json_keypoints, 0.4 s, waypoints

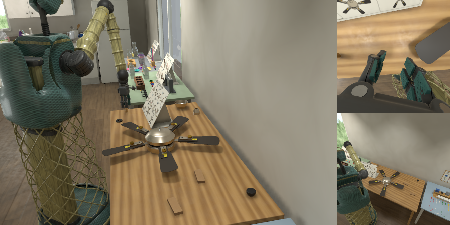R 447 -244 930, 0 -1 -100, -96 -27 0, 48. Base. Camera -1207 -1509 1708, 81 44 -39, 46 -89 -4
{"arm": {"points": [446.0, -242.0, 1050.2, 479.3, -234.4, 930.2, 413.8, -253.0, 930.2]}, "base": [0.0, 0.0, 0.000]}

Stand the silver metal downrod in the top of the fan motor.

{"arm": {"points": [553.7, -134.9, 1065.9, 586.5, -123.5, 946.1, 522.3, -146.3, 945.7]}}
